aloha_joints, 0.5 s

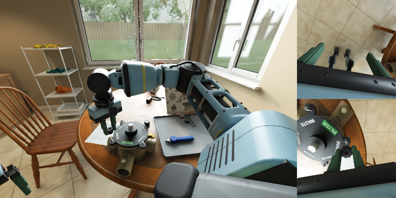R joints -36 129 74 101 104 -89 -126, 523 -289 944, 1 0 -100, 12 99 0, 27. L joints 126 14 -85 84 94 -96 70, 538 30 928, 0 0 -100, 0 -100 0, 110. Torso joints 339. Base. Head -56 27. Camera 187 -76 1269, 50 -74 -45, -83 -56 0
[2.203, 0.252, -1.484, 1.460, 1.635, -1.684, 1.217, 1.00, -0.625, 2.243, 1.284, 1.758, 1.809, -1.547, -2.197, 0.25, 0.339, 0.000, 0.000, 0.000, -0.978, 0.471]

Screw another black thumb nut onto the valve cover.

[2.203, 0.251, -1.484, 1.460, 1.635, -1.684, 1.216, 1.00, -0.650, 2.236, 1.262, 1.778, 1.783, -1.506, -2.187, 0.01, 0.339, 0.000, 0.000, 0.000, -0.979, 0.468]
